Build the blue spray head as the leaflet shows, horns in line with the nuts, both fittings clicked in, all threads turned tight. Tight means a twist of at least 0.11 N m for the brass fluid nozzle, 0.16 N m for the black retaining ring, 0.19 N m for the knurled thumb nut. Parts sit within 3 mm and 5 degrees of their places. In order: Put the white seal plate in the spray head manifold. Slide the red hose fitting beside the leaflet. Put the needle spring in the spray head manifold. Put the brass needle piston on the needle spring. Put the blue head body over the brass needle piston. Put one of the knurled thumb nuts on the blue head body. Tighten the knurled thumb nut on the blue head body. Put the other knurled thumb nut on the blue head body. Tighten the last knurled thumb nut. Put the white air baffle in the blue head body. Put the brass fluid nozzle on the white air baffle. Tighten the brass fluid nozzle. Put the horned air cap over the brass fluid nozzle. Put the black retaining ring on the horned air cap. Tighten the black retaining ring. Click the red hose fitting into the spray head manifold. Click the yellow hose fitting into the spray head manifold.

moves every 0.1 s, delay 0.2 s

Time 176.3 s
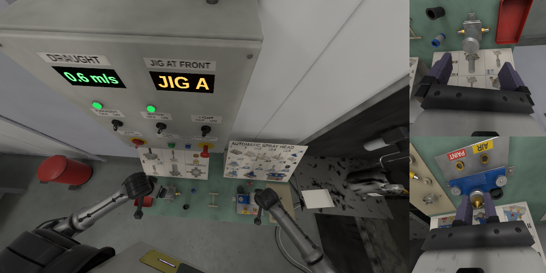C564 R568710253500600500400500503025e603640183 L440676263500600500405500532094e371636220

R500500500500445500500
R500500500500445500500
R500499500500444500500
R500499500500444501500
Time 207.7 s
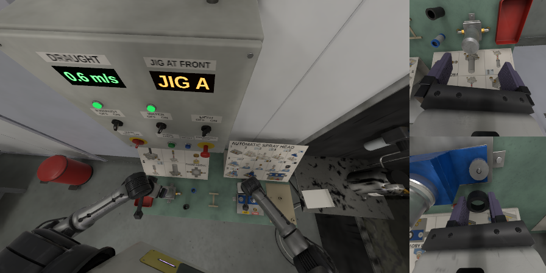C564 R561720275500600500400500498040e597644207 L444673270500600500405500531094e375633225

R514453482499453500500
R515464479499448500500
R515477479499446500500
R514492481499451501500
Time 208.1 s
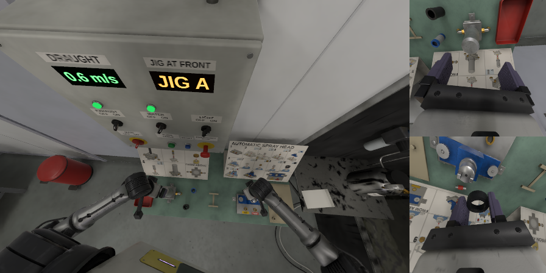C564 R566699269500600501415501448040e613632205 L444673270500600500405500531094e375633225

R511504485499460501500
R507515490500474500500
R503519495500487500500
R501516498500495500500
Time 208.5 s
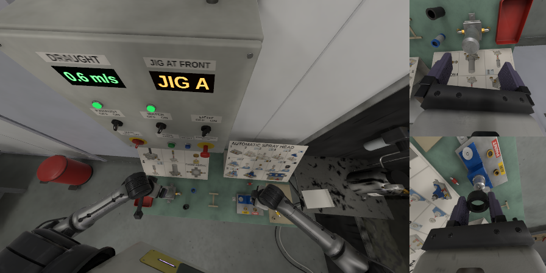C564 R571694261500600500468500405040e623622203 L444673269500600500405500531094e375633225

R500510499
hold
R500501500
hold
